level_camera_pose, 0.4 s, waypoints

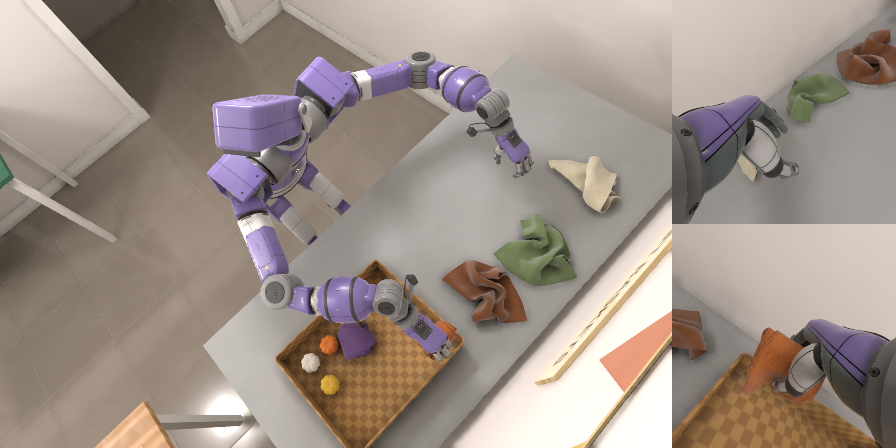R 45 1165 178, 13 98 -12, 72 -17 -67, 25, tips 15 27 124, 21 67 125, 4 67 125, -12 63 121. L 310 1159 693, 0 100 0, -66 0 75, 52, tips 14 -13 124, 21 -80 125, 4 -80 126, -13 -81 122. Base. Camera 1311, -17 89 42, 98 19 0
R511791295513598488572483433025t500500500i500500500m500500500r500500500 L578790423500600500434500575052t500500500i500500500m500500500r500500500 B500500500

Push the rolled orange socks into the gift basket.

R511791295513598488573483434025t500501500r500501500 L578790423500600500433500574052t500499500m500501500 B499494499
